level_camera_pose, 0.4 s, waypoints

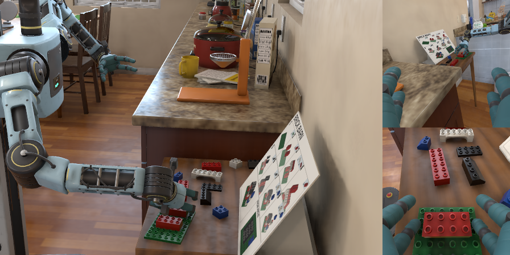R -22 642 1150, 19 63 75, 97 0 -24, 76, tips 18 -47 131, 19 46 131, -19 44 131, -19 -44 131. L -273 440 1821, 48 7 -87, -86 21 -46, 112, tips 19 66 131, 19 -66 131, -19 -66 131, -19 66 131. Base. Camera 682, 1 35 94, 100 -3 0
R494660538519563575597500476076t500500500i500500500m500500500r500500500 L432610705548507413414521454112t500500500i500500500m500500500r500500500 B500500500

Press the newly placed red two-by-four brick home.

R494659538519563575597500476077m500503500r500498499
